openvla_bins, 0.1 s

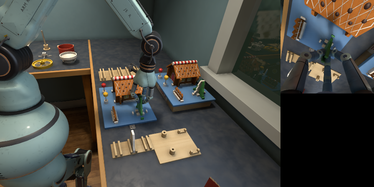R 6 29 724, -13 82 56, 95 -4 29, 2, tips 0 -12 147, 5 4 146, -6 4 146. Base. Camera 532, 5 -81 -58

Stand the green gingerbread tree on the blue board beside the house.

128 128 128 130 126 127 0 128 128 128 128 128 128 128 128 128 128 128 128
